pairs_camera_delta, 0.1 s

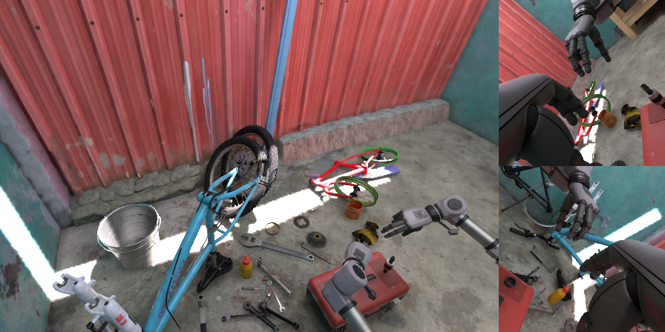R 575 267 1081, -45 62 64, -87 -15 -47, 96, tips 15 -12 123, 26 105 124, 5 106 125, -11 40 68, -27 36 63. L 386 339 990, 9 42 90, -64 72 -27, 57, tips 15 -11 124, 24 -83 125, 5 -83 125, -11 -40 66, -27 -38 60. Base. Camera 1335, 1 -77 -64

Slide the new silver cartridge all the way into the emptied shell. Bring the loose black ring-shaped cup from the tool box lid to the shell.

R: position x=+1 y=+5 z=+2 rotation rx=+0.0 ry=+0.2 rz=-1.0 thumb thumb_x=+0 thumb_y=+3 thumb_z=+1 index index_x=+0 index_y=-3 index_z=+1 middle middle_x=+0 middle_y=-3 middle_z=+0 ring ring_x=+0 ring_y=+0 ring_z=-1 little little_x=+0 little_y=+1 little_z=-3 | L: position x=-2 y=+6 z=+5 rotation rx=-0.8 ry=+0.1 rz=+0.6 grip=+1 thumb thumb_x=+1 thumb_y=+0 thumb_z=+0 index index_x=+0 index_y=+0 index_z=+0 middle middle_x=+0 middle_y=+0 middle_z=+0 ring ring_x=+0 ring_y=+0 ring_z=+1 little little_x=+0 little_y=+0 little_z=+1 | base forward=+0 left=+0 turn_left=+0.0
